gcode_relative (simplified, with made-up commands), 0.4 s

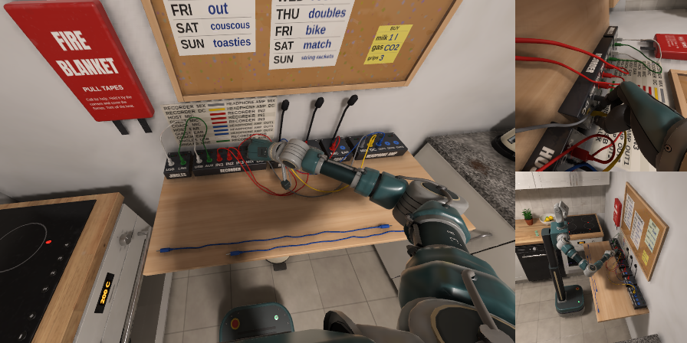R 646 -77 992, 77 -8 -63, 11 99 1, 0, tips 14 37 124, 18 56 126, 6 45 63, -10 42 56, -22 42 51. Base. Head -7 52. Camera 128 -12 1528, 62 -7 -78, -12 -99 0

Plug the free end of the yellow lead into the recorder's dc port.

G91 G1 X-1.2 Y-3.7 Z-8.9 A0.0 B0.0 C0.0 S0.3
M100 (thumb) 0.0 1.6 -0.5
M100 (index) 0.4 -1.5 -1.4
M100 (middle) 0.0 -0.2 -0.9
M100 (ring) -0.4 1.3 -0.2
M100 (base) 0.0 0.0 0.1
